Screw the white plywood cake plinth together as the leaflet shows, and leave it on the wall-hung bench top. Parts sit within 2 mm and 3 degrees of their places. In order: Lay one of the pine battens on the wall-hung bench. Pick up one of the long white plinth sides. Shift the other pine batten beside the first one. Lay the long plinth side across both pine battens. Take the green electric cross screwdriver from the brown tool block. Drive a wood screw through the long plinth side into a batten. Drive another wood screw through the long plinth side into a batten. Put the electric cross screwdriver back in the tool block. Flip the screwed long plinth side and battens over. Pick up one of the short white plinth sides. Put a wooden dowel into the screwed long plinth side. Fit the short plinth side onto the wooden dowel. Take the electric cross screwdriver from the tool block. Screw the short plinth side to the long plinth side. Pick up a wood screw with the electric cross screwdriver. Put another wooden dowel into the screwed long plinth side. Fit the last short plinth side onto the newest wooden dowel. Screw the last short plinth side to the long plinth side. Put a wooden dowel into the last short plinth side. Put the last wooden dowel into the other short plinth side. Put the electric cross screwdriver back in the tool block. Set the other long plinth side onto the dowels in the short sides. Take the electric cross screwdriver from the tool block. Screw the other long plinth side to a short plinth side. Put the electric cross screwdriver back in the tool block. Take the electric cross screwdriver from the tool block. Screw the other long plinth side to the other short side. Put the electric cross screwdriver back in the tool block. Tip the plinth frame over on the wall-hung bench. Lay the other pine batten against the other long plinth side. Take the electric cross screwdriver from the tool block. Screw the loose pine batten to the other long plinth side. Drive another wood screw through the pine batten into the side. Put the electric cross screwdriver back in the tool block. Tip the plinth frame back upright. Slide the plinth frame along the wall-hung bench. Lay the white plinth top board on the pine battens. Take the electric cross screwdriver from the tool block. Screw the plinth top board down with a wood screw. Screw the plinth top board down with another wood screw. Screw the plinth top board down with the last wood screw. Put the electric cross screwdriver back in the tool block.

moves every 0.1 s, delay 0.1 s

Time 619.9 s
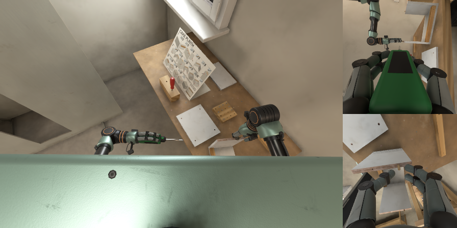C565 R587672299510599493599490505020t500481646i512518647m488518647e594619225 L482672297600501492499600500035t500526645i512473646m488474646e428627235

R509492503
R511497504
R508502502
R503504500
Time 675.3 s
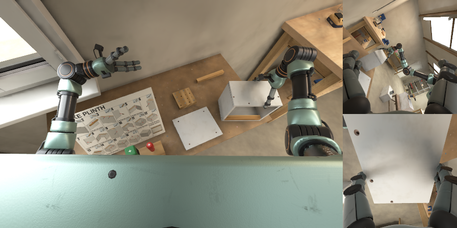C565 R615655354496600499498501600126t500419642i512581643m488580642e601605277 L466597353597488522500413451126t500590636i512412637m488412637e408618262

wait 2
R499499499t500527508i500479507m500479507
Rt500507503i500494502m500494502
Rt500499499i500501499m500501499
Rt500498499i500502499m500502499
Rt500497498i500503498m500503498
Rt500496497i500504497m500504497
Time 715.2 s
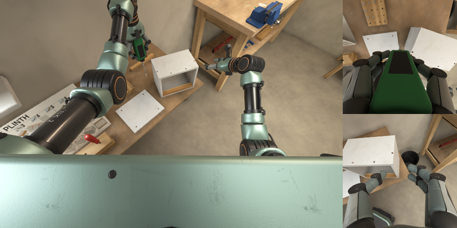C565 R548639388463562570590505543041t500466646i512524647m488524647e567622269 L466620388502600500585498553035t500526645i512474646m488474646e455581311

R471503512512494503500t500504499i500495499m500495499 L522482500500509501500
R474503510510495503500t500517494i500485495m500485495 L519484500500508501500
R477502509509496503500t500504499i500498499m500498499 L517485500501507500500
R482501506507497502500t500515496i500491497m500491497 L513488500501505500500
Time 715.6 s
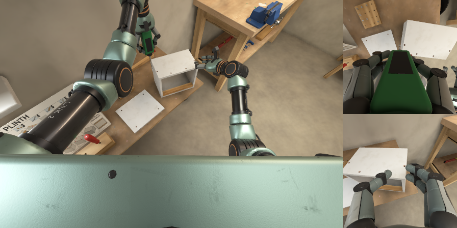C565 R537640393456549575587502550025t500475644i512518646m488518646e562622270 L474614389501600500591499542035t500526645i512474646m488474646e459576313

R486500505505497502500t500497503i500507503m500508503 L510490499501504500500
R490499503504498501500i500506502m500507502 L507492498500503500500
R493500501503499501500t500493503 L505494498500502500500
hold
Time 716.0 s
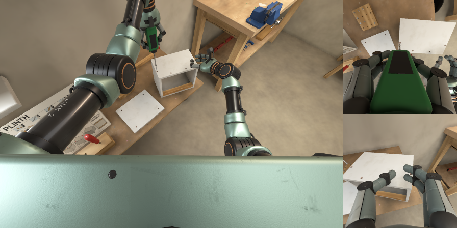C565 R531641396451542577584500553019t500481645i512517646m488518646e559621271 L479611389501600501593499536035t500526645i512474646m488474646e462573313

R499499499m500501500
hold
hold
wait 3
L499497497
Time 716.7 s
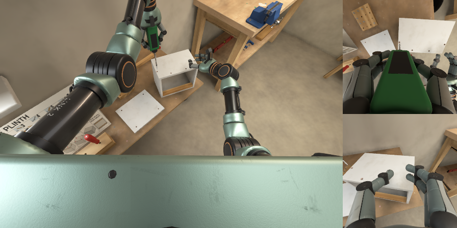C565 R530641396451541577584500554026t500478646i512520646m488521646e558621271 L479610389501600501593499536035t500526645i512474646m488474646e462572313

hold
R500498498
hold
hold
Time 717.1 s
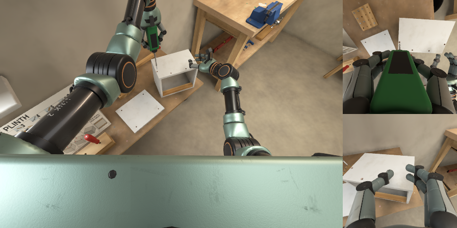C565 R530641396451541577584500554026t500478646i512520646m488521646e558621271 L479610389501600501593499536035t500526645i512474646m488474646e462572313

R500499499 L499500498
L498501498
L498502499
L498502499
L499501499
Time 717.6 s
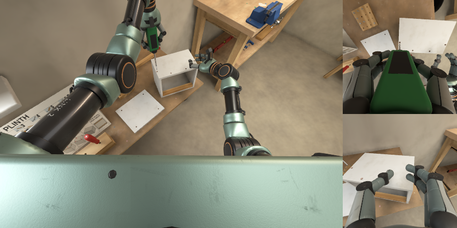C565 R530641396451541577584500554026t500478646i512520646m488521646e558621271 L479611389501600501593499536035t500526645i512474646m488474646e462573313

L499500498
L499499498
hold
hold
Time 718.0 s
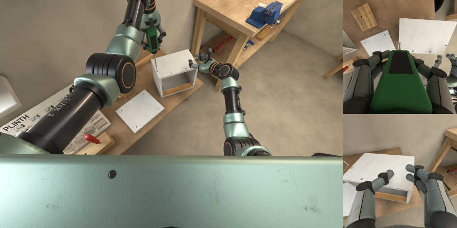C565 R530641396451541577584500554026t500478646i512520646m488521646e558621271 L479612390501600501593499536035t500526645i512474646m488474646e461573313

hold
hold
L500498498
L500499498501500500500
L500501497
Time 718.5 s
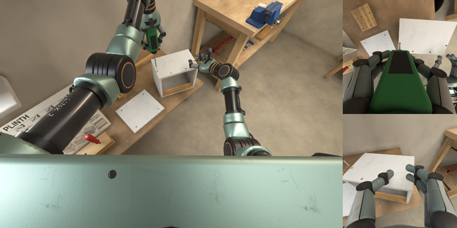C565 R530641396451541577584500554026t500478646i512520646m488521646e558621271 L479612390501600501593499536035t500526645i512474646m488474646e461573313

L499503497
L499503498
L499502498
L500502498
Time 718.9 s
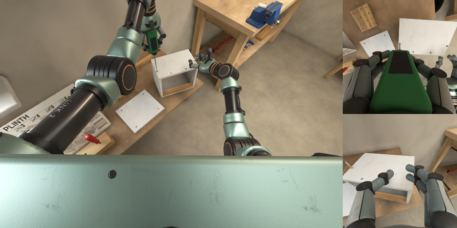C565 R530641396451541577584500554026t500478646i512520646m488521646e558621271 L479614390501600501593499536035t500526645i512474646m488474646e462574313

L500503498
L500503498
L499502498
L499502498
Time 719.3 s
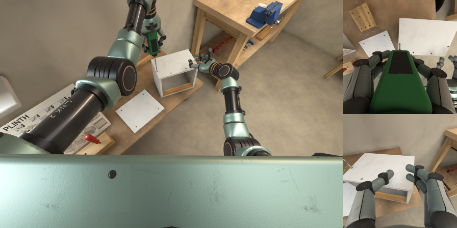C565 R530641396451541577584500554026t500478646i512520646m488521646e558621271 L479616390501600501593499536035t500526645i512474646m488474646e462575312

L499503498
L500503497
L500502498
L500502498
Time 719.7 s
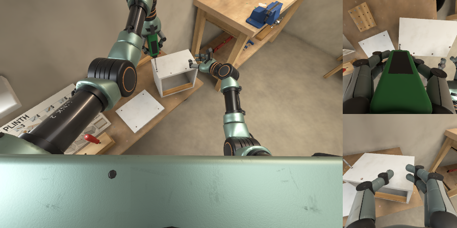C565 R530641396451541577584500554026t500478646i512520646m488521646e558621271 L479619390501600501593499536035t500526645i512474646m488474646e462576312

L499503498
hold
L499498499
hold
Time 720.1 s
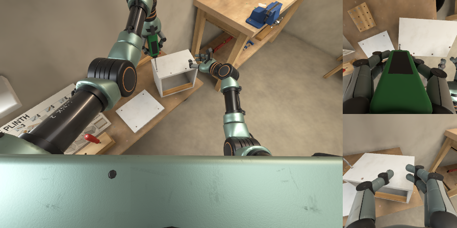C565 R530641397451541577584500554026t500478646i512520646m488521646e558621272 L479619390501600502593499536035t500526645i512474646m488474646e461576313

hold
L499499497
hold
hold
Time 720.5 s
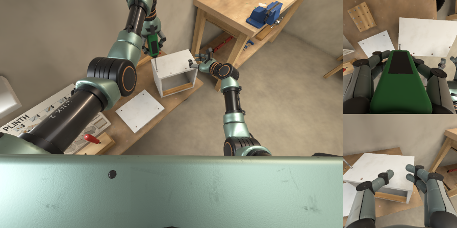C565 R530641397451541577584500554026t500478646i512520646m488521646e558621271 L479619390501600501593499536035t500526645i512474646m488474646e461575312

hold
hold
R499502499 L500499498
R498505500
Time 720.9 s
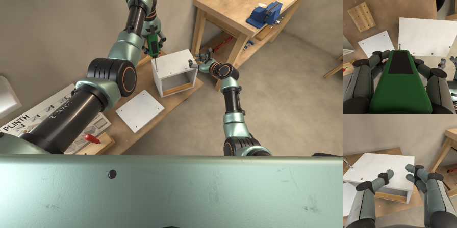C565 R530641397451541577584500554026t500478646i512520646m488521646e558621271 L479619390501600501593499536035t500526645i512474646m488474646e461576312

R497509500
R497511501 Lt500459477m500535484
R498512500
R499509500
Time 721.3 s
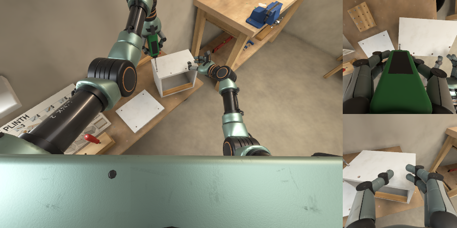C565 R529646397451541577584500554026t500478646i512520646m488521646e558621272 L479619390501600501593499536035t500526645i512474646m488474646e462576312

R499506499
R499504499
hold
hold
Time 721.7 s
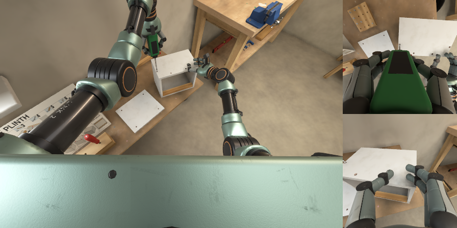C565 R529649397451541577584500554026t500478646i512520646m488521646e558621272 L479619390501600501593499536035t500526645i512474646m488474646e461576312

hold
hold
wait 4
R499500499
R499503499
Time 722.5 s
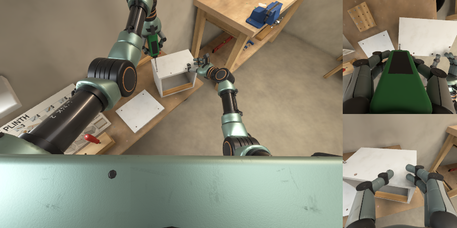C565 R529649397451541577584500554026t500478646i512520646m488521646e558621272 L479619390501600501593499536035t500526645i512474646m488474646e462576312

R500505499
R500506499
R500507499
R499509498
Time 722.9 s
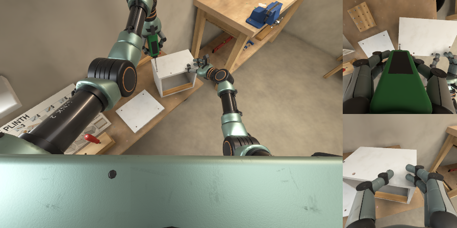C565 R529650398451540577584500554025t500478646i512520646m488520646e558621273 L479619390501600501593499536035t500526645i512474646m488475646e462576313

R499509498m500502501
R499510498
Rm500503502
R499511497
hold
R499511497m500504503
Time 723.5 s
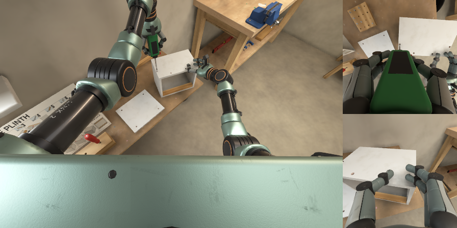C565 R529650399451539578585499553025t500478646i512520646m488519645e558621274 L479619390501600502593499536035t500526645i512474646m488475646e462576313

Rm500505503
hold
Rm500506503
L499500500
Rm500507503 L499502500
L500504500
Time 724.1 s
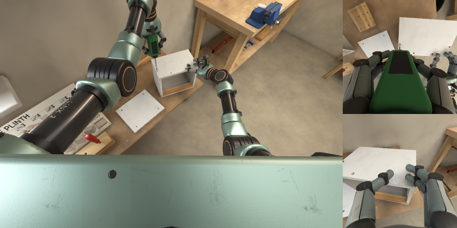C565 R529650399451539578585499553025t500478646i512520646m488519646e558621274 L479619391501600502593499536035t500526645i512474646m488475646e461576314

R499512498m500507503 L500506500
Rm500507503
hold
Rm500507502 L499507500
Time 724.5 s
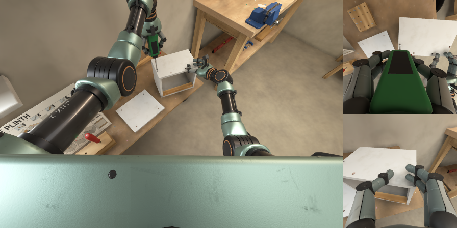C565 R529650399451539578585499553025t500478646i512520646m488520647e558621275 L479619391501600502593498536035t500526645i512474646m488475646e461575314

Rm500508502
hold
L500507500
hold
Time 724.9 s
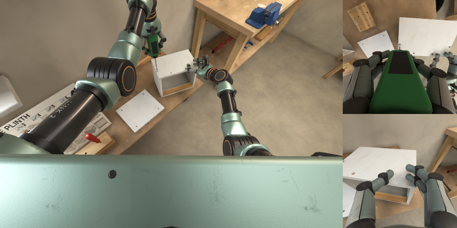C565 R529650399451539578585499553025t500478646i512520646m488520646e558621275 L479619391501600502593498536035t500526645i512474646m488475646e461576314

Rm500509503 L500507500
hold
hold
hold
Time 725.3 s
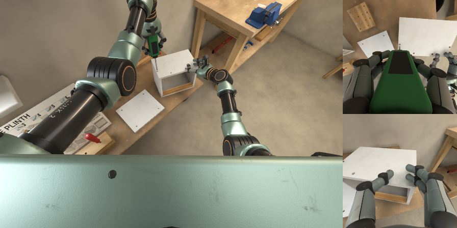C565 R529650399451539578585499553025t500478646i512520646m488520646e558621275 L479619391501600502593498536035t500526645i512474646m488475646e461575314

Rm500510503
hold
hold
hold
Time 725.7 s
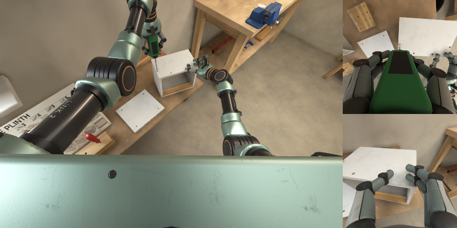C565 R529650399451539578585499553025t500478646i512520646m488520646e558621275 L479619391501600502593498536035t500526645i512474646m488475646e461575314

hold
Rm500511503
L500507500
Rm500511504 L500508500
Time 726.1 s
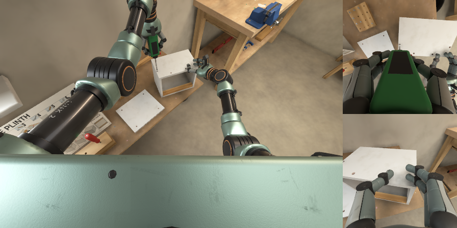C565 R529650399451539578585499553025t500478646i512520646m488520646e558621275 L479619391501600502593498536035t500526645i512474646m488475646e461575314

L500509500
hold
Rm500511503
L499509500
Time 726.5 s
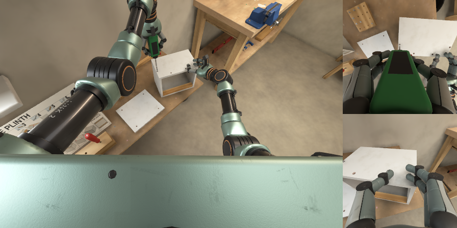C565 R529650399451539578585499553026t500478646i512520646m488521647e558621275 L479620392501600502593498536035t500526645i512474646m488475646e461575315

hold
L500509500
L500509500
hold
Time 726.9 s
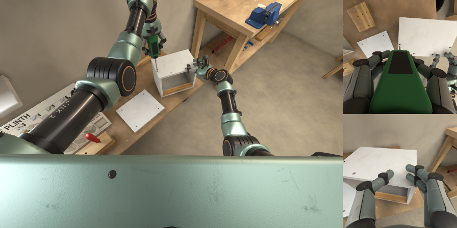C565 R529650399451539578585499553026t500478646i512520646m488521647e558621275 L479620391501600502593498536035t500526645i512474646m488475646e461576315

L500510500
hold
hold
hold
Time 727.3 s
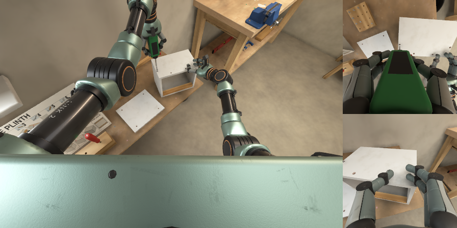C565 R529650399451539578584499553026t500478646i512520646m488521647e558621275 L479620392501600503593498536035t500526645i512474646m488475646e461576315

hold
hold
Rm500511502
hold
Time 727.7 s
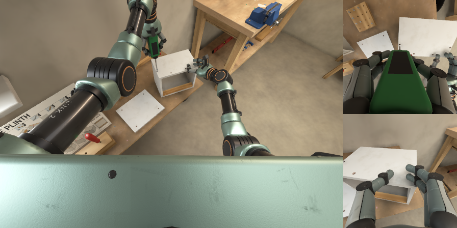C565 R529650399451539578585499553026t500478646i512520646m488521647e558621275 L479620391501600502593498536035t500526645i512474646m488475646e461576315

L500511500
L500514500
L500517500
L499519500t500458476m500534485
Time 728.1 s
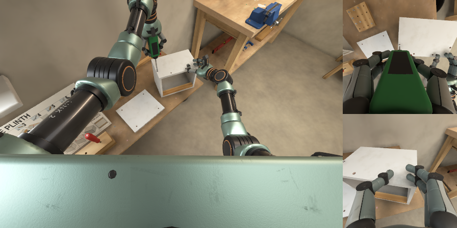C565 R529650399451539578584499554026t500478646i512520646m488522646e558621276 L479621392501600503593498536035t500526645i512474646m488475646e461576315

L499521500
L500523500
R501513501m500509503 L500523500
R501514501 L499524500
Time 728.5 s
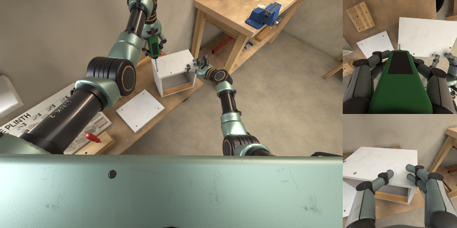C565 R529650400451539578584499554027t500478646i512520646m488523647e558621276 L479621392501600503593498536035t500526644i512474646m488474646e461575315

Rm500508503
L499525501
Rm500508502 L500525501
R501515501m500507502
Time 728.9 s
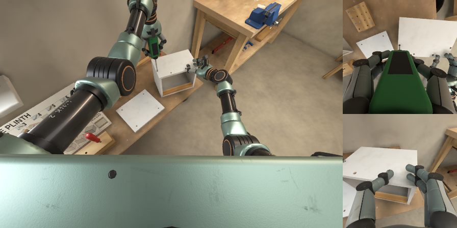C564 R529650400451538578584498554027t500478646i512520646m488522647e558620277 L479621393501600503593498536035t500526644i512474646m488474646e461575316

L500525500
hold
L499526501
Rm500506501
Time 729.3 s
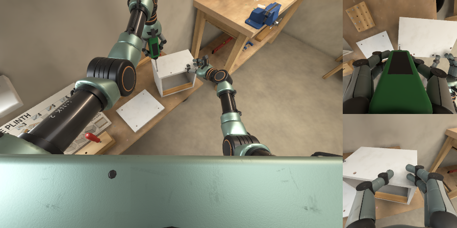C564 R529650400451538578584498554026t500478646i512520646m488522647e558620277 L479622393501600503593498536035t500526644i512474646m488474646e461576316

hold
hold
L500526500
hold
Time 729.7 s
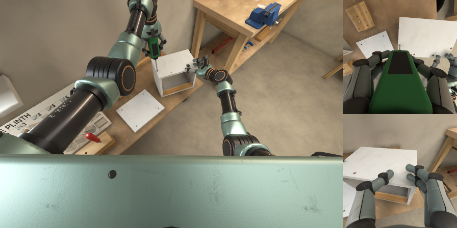C564 R529650400451538578584498554026t500478646i512520646m488522647e558620277 L479622393501600503593498537035t500526644i512474646m488474646e461575316

Rm500505502
hold
L500526500
hold
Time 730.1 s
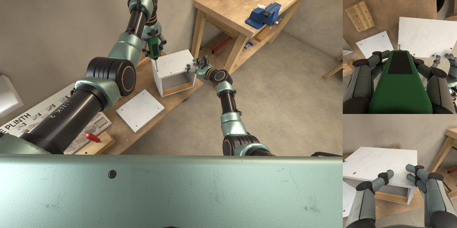C564 R529650400451538578584498554026t500478646i512520646m488522647e558620277 L479622393501600503593498537035t500526644i512474646m488474646e461576316

Rm500505501
R501516501m500504501 L499526501
hold
hold
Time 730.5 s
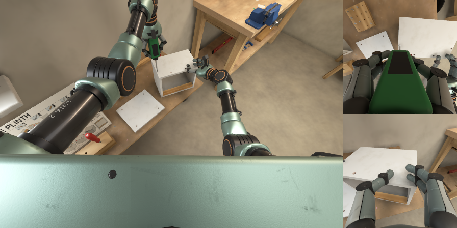C564 R529650400451538578584498554026t500478646i512520646m488522647e558620277 L479623393501600503593498537035t500526644i512474646m488475646e461576316

L500526500
hold
L500526500
Rm500504502
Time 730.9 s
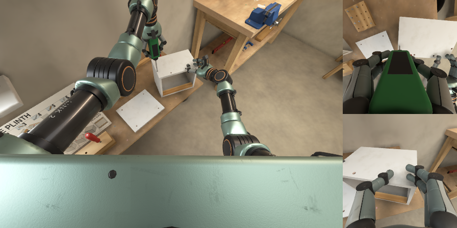C564 R529650400451538578584498554026t500478646i512520646m488522646e558620277 L479623393501600503593498537035t500526644i512474646m488475646e461576316

hold
L499526500
hold
L500526501
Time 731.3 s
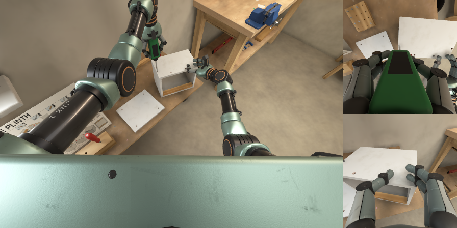C564 R529650400451538578584498554026t500478646i512520646m488521647e558620277 L479623393501600503593498537035t500526644i512474646m488475646e461576316

L500526501
hold
L499526500
Rm500504501
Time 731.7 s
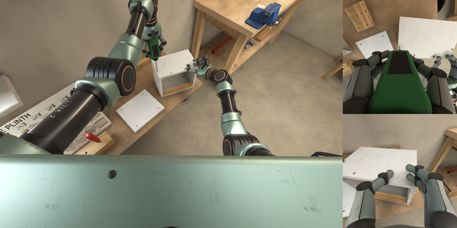C564 R529650400451538578584498554026t500478646i512520646m488521647e558620277 L479624393501600503593498538035t500526644i512473646m488475646e461576316

L500527500
hold
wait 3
R500513500m500503502
R500510500
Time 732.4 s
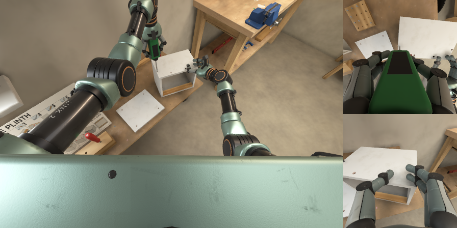C564 R529650400451538578584498554026t500478646i512520646m488522647e558620277 L479624393501600503592498538035t500526644i512474646m488475646e461576316

R501506501
R501503502
R501501502m500502500
R500499503m500501500
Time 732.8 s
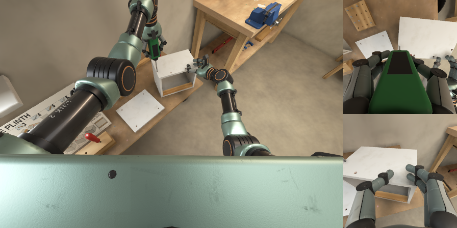C565 R529650399451540577584499554027t500478646i512520646m488523648e557621276 L479623392501600503592498538035t500526644i512473646m488475646e461576315

Rm500499499 L499527499
Rm500498499
Rm500498499
R499502503m500498499
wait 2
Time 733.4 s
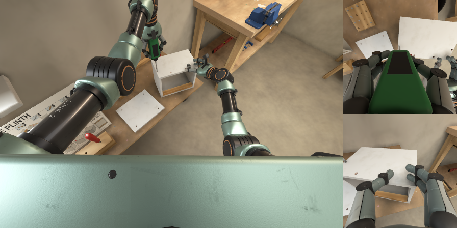C565 R529649399451540577584500554026t500478646i512520646m488521647e557621276 L479623392501600502592498538035t500526644i512473646m488475646e461575315

R499503504
R499504505
R499505506
R499505505
R499503504
